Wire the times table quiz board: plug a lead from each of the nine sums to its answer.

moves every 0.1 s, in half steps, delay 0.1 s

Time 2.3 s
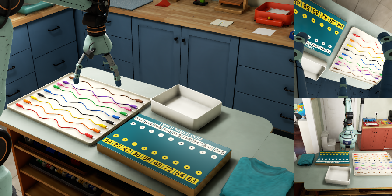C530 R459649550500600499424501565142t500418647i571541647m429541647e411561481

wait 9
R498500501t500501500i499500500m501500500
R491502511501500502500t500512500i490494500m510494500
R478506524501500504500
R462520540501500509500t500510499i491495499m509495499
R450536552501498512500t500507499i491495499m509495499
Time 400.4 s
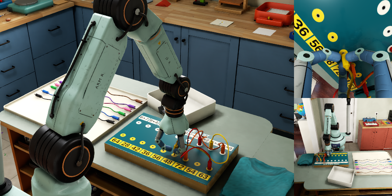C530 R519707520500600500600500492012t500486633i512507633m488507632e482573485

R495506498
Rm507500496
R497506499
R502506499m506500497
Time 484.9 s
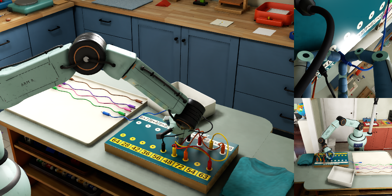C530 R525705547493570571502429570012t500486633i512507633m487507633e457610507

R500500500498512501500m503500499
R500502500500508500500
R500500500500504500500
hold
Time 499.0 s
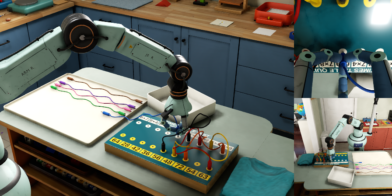C530 R525706546500600500458500591007t500489632i510505632m489506632e449603527

hold
Rt500516487i479488480m522488479
R500502500t500518485i477487476m524486476
R500506500t500518484i476487475m525486474
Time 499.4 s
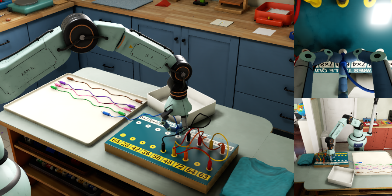C530 R525707546500600500458500591007t500489632i510505632m489507632e449603527

R500510500
R500514500
R499516498
R499516498
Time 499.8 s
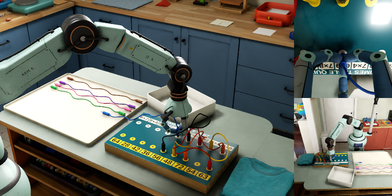C530 R525708546500600500458500591007t500489632i510505632m489507632e449604527

R500520500
R498522501
R497522499
R497518499
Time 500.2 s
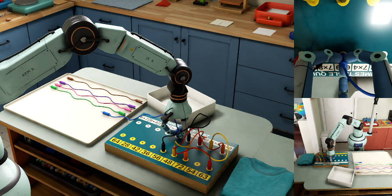C530 R525710546501600500458500591007t500489631i510506632m489507632e450605527

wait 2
R497512499
R497504499
R497502499
R498498501
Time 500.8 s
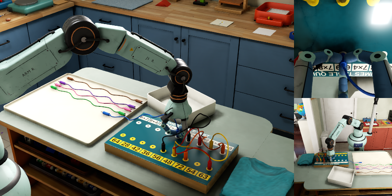C530 R525710546500600500458500591007t500489632i510505632m489507632e450605527

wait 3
R499496498
hold
hold
R498500501t500510493i486492489m514492489
R499502503t500501500i499500500m501500500
Rt500498500i502501500m498501500
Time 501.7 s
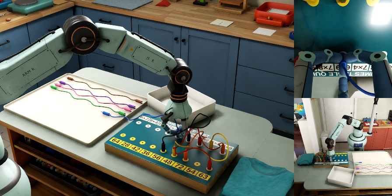C530 R525710546500600500458500591007t500489632i510505632m489507632e450605527

Rt500496500i504502500m497502500
Rt500489501i509506500m491505500
Rt500485500i511507500m489507500
Rt500490500i508505500m493504500
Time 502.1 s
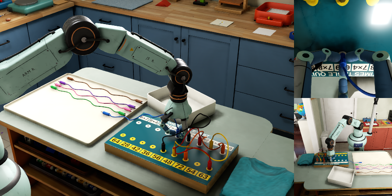C530 R525710547500600500458500591017t500484632i514508632m485509632e450605528

Rt500496500
Rt500501500
Rt500501500
hold
R500498500
R500486500
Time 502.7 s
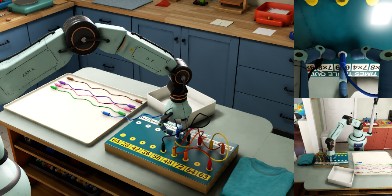C530 R525710547500600500458500591034t500475632i522513632m478513632e450605528

R500472500
R500452500
R500434500
R496416502500504500500
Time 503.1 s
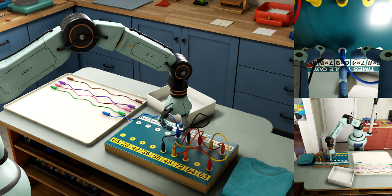C530 R525702547500600500458500591034t500475632i522513632m478513632e447600527

R491406505500510500500
R480406513499526498500
R468416524501544497500
R452440537503560496500
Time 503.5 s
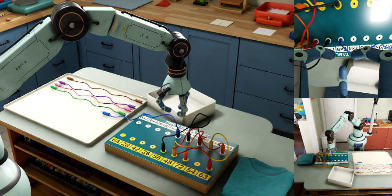C530 R523684548501600500467500595034t500475632i522513632m478513632e442592526

R438464545502574495500
R432490551503580494500
R429508554506582494500t500498500i502501500m499501500
R428522552506580494500
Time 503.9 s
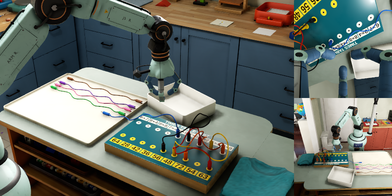C530 R510675558506600500519499598034t500475632i522513632m478513632e429581529

R430530552508578493500
R432534551510576493500m499500500
R435536549511574494500
R437536548512572496500
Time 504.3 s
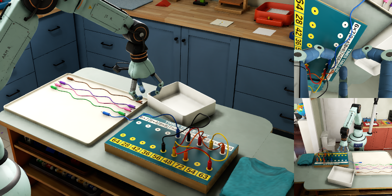C530 R495681569513599500571491570038t500473632i524514632m477514633e420575533

R437536548512572496500
R440534544511568494500
R440534544512568493500
R441534546513568495500
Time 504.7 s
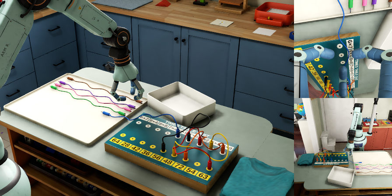C530 R482689580517598500596483524038t500473632i524514632m477513633e414574538

R444534544514564497500
R445538541513562495500
R448542538513560495500
R456548533513550495500
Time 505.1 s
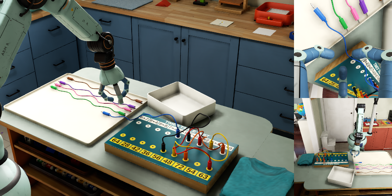C530 R467698590523597500593478469038t500473632i524514632m477513633e410576545

R465554528512540496500
R479552516506526499500
R490548507503512501500
R498536501
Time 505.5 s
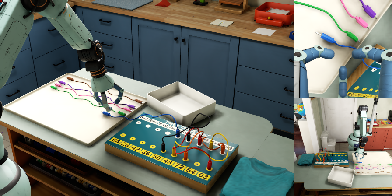C530 R461709595525597500581479445038t500473632i524514632m477513633e411581552

R500522500502500499500
R500510500
R500502500
hold
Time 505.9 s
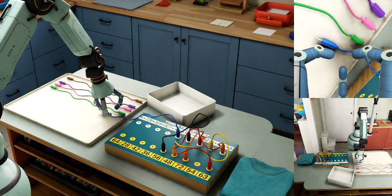C530 R461714595525597500581479445038t500473632i524514632m477513633e412583553

hold
hold
R507504510500502500500
R513510520500506500500
R515516524500508500500
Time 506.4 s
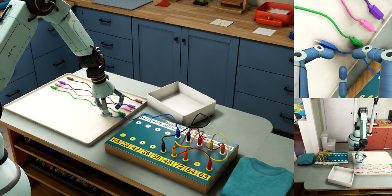C530 R462714597525597500580479444038t500473632i524514632m477513633e413583553

R515518524500506500500
R510518515
R503516505
R499510498
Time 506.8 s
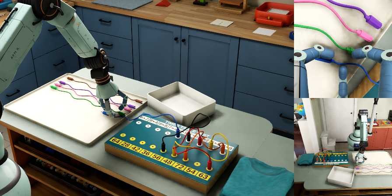C530 R464719601525597499578479441038t500473632i524514632m477513633e415589557

R497502495500500500500
R489500483
R480500472
R475500466
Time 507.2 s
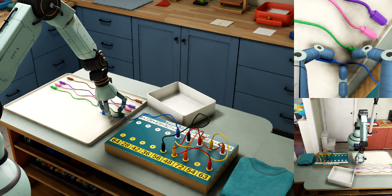C530 R463719598525597499578479441038t500473632i524514632m477513633e415588557

R476498468
R484498479
R494496494501500502500t500505500i496498500m504498500
R498490501502498508500
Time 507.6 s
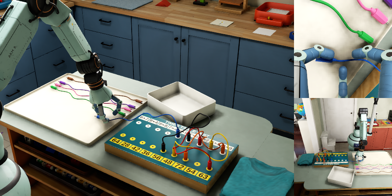C530 R459719593525597499578480441038t500473632i524514632m477513633e413585554

R495486503504494516500i496498500m504498500
R490488503508488527500t500503500i496498500m504498500
R486492508512484539500t500500499i498499499m502499499
R484494509515482544500t500506496i490494494m511494493
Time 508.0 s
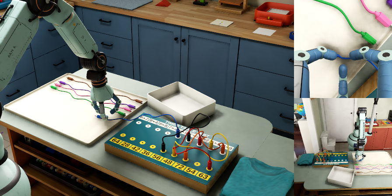C530 R456716593509599505584495445027t500479632i519511632m481511633e414583552

R480496513518478554500t500502499i496498498m504497498
R476500515522474561500t500507497i490494494m510494494
R481502515521476555500t500499501i501500502m499501502
R485500510514482542500t500498503i505503504m494503504
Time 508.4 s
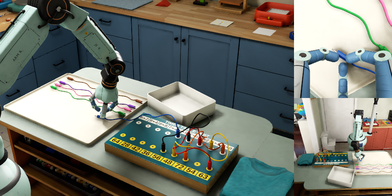C530 R450715597464592517584540464010t500484629i510506628m490506628e427592550

R491500505509490525500t500496503i507504505
hold
Rm498501501
hold
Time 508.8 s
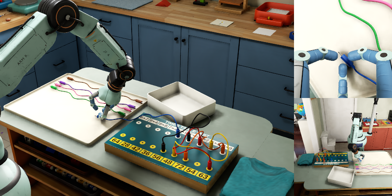C530 R449715598453587518581550470023t500480632i517510632m483509632e430596550

hold
R502502495498498501500
R502502492498496501500
R504504491498496501500
R502506492500496500500
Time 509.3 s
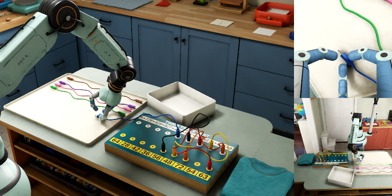C530 R449716596453586517581550471024t500480632i517510633m483510633e431596550

R501508497
R500508500
R500508500
R500508500
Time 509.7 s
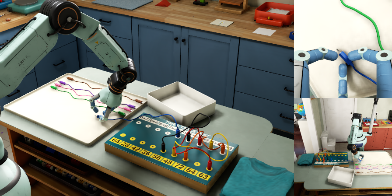C530 R449717596452586516582550472024t500480632i517510633m483510633e432597550

R500508500
R500506500
R500506500
R500508500
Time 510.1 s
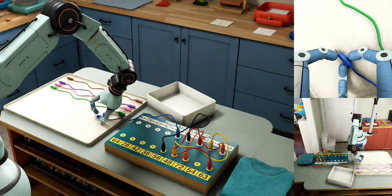C530 R449719595452586516582550472024t500480632i517510633m483510633e432598551

R500510500
R500500500
Rm500502501
hold
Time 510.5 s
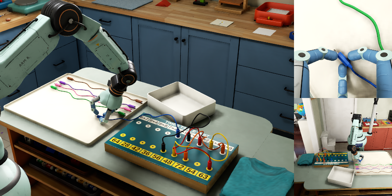C530 R449719595452587516582550472024t500480632i517509632m483509632e432599551

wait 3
Rt500504500i497499500m503499500
R498502501t500503499i497499499m503499499
Rt500506497i492496495m508496495
R500502500t500509495i488493492m512493492
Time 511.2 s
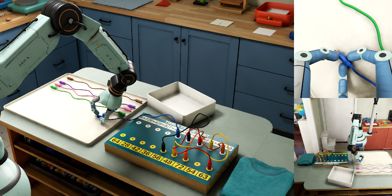C530 R449720596452586516582550472018t500483632i515509632m485509632e432599551

Rt500509495i488493492m512493492
Rt500506497
Rt500502500i488495492m512496492
Rt500499502i487497491m513497491
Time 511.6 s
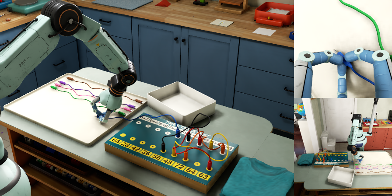C530 R449720595452586516582550472008t500491626i513505631m487505631e432599551

R500496500t500498504
R500492500
R500486500i487498491
R500484500t500501500m513498491
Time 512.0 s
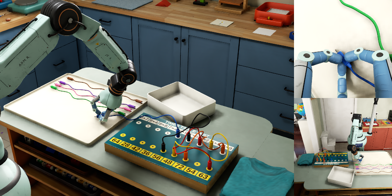C530 R449718595452586516582550472009t500489629i513505631m487505631e432598551

R500484500t500501500i488500493m512499493
R500486500t500499501i489500493m511499493
R500490500m510500493
Rt500498502i490501494m510500494
